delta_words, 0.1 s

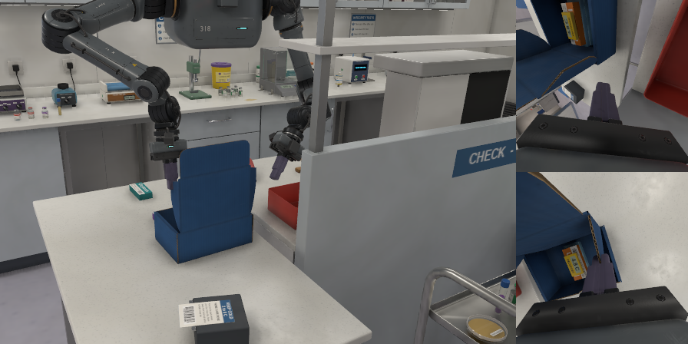R -223 511 1213, 12 96 -25, -91 0 -42, 2. L 69 530 1353, -38 76 -53, 80 56 23, 0. Base. Camera 725, 1 36 93, 100 -3 0

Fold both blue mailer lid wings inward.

R up 1 tipaway 0 close 2 L left 2 down 3 near 7 cw 1 tipleft 2 B500500500
